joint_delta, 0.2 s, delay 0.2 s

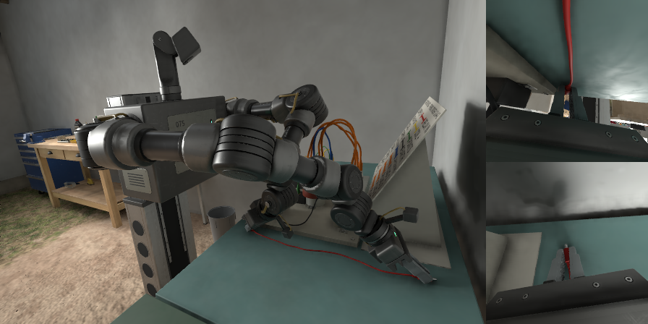R joints 92 -2 -124 67 -35 -25 -32, 736 2 816, 70 15 -70, 21 -98 0, 10. L joints 98 -12 -125 99 -58 48 -7, 279 34 816, -65 28 -70, -40 -92 0, 10. Torso joints 661. Base. Camera 683 -595 1237, -53 81 -26, 85 52 -9

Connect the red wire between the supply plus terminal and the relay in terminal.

R498497499493497505498515 L499500499500501498500490 B500500500
